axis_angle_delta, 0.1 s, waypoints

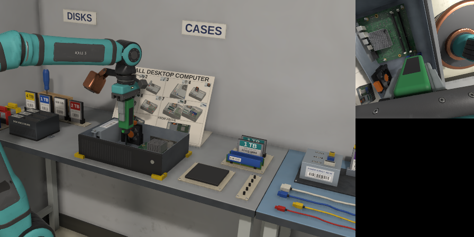R 347 -262 974, 0 -1 -100, -91 41 0, 42. Base. Camera -974 -510 1430, 94 5 -32, 6 -100 5

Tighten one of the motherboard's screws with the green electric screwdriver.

position: 0.0 0.0 -0.8; rotation: 0.87 0.48 -0.13 0.4; gripper: 3.2
base: 0.0 0.1 0.0
